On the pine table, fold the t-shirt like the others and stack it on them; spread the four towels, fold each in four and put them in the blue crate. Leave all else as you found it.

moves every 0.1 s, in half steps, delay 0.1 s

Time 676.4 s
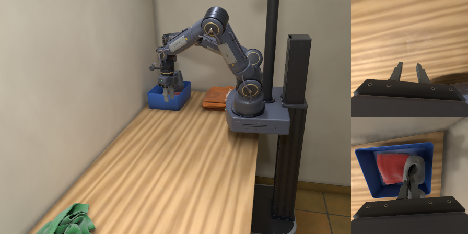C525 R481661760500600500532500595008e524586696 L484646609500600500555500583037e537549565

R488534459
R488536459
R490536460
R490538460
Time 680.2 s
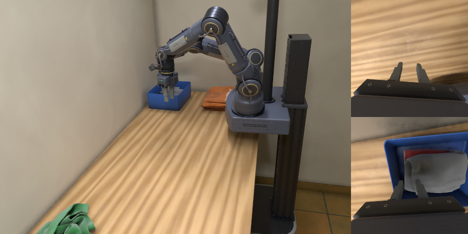C525 R473676731500600500532500595033e522590675 L484646609500600500555500583037e537549565

R511472509
R509478508
R508484505
R508490505
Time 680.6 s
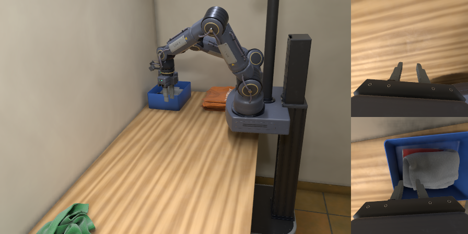C525 R474671732500600500532500595033e523587676 L484646609500600500555500583037e537549565

R505494503
hold
R503498499
hold
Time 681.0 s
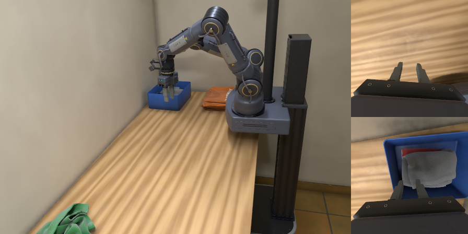C525 R475670732500600500532500595033e523587676 L484646609500600500555500583037e537549565

R503500499
R507504500
R512510500500502500503
R516516498
R517520499500502500504
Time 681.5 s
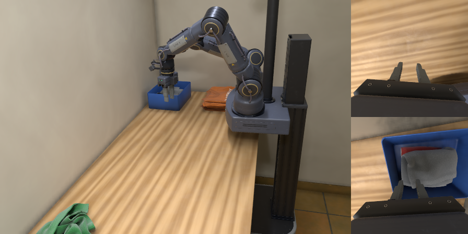C525 R477672732500600500533500594033e523587675 L484646609500600500555500583037e537549565

R523524498500504500500
R524526499
R524526499499504502500
R524526499500504500500
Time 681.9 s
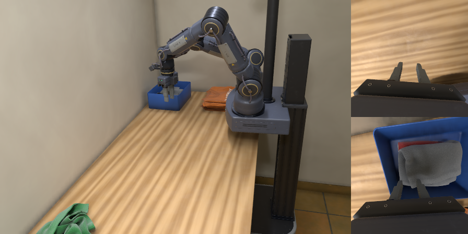C525 R481678732500600500535500594037e523588674 L484646609500600500555500583037e537549565

R522522500500504500500
R520520499500502500503
R517516499500502500500
R513512499
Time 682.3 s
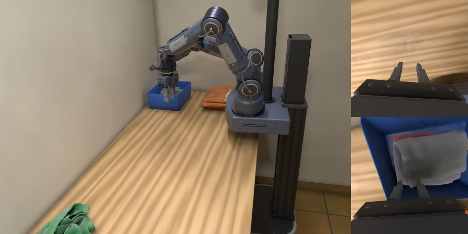C525 R485682732500600500537500593037e523588673 L484646609500600500555500583037e537549565

hold
hold
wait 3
R503502499500498500500
R503506499500496500500
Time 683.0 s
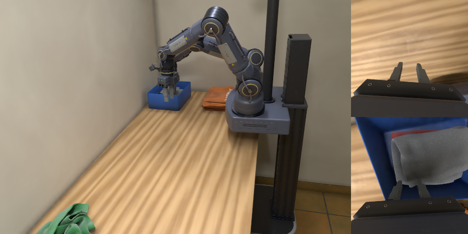C525 R485683732500600500537500593040e523589673 L484646609500600500555500583037e537549565

R504512498500492500500
R502514497500488500500
R502518497500486500500
R501518498499486502500
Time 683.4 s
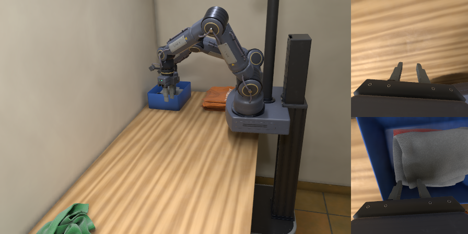C525 R485687731501600500530500596040e522590673 L484646609500600500555500583037e537549565

R503518499499488502500
R503518499500490500500
R503518499
R503516499
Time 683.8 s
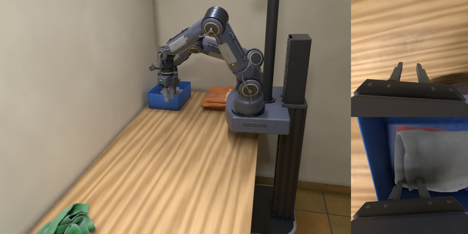C525 R485691731500600500523500597040e522592674 L484646609500600500555500583037e537549565

R502512501
R502506501
R502502501
hold
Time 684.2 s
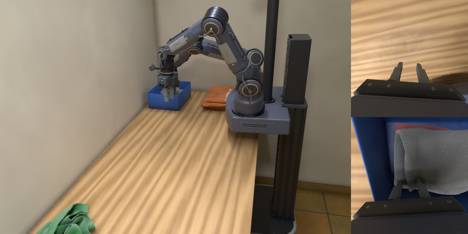C525 R485692731500600500523500597040e521593675 L484646609500600500555500583037e537549565

hold
R503500499500498500493
hold
R500500500500500500492
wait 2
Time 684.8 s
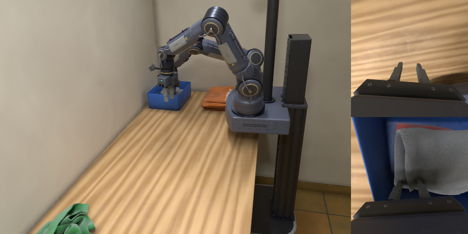C525 R485692731500600500523500597032e521593675 L484646609500600500555500583037e537549565

R503498499
R503498499499500502494
hold
R502500504500500500490
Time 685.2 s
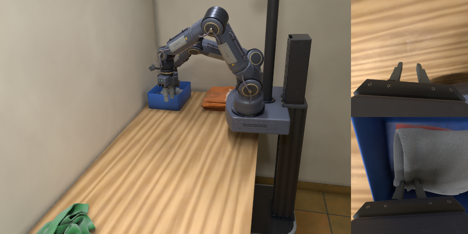C525 R486692731500600500523500597026e521592675 L484646609500600500555500583037e537549565

R503500507500500500490
R503500509500500500495
R505500510
R505500510500500500488
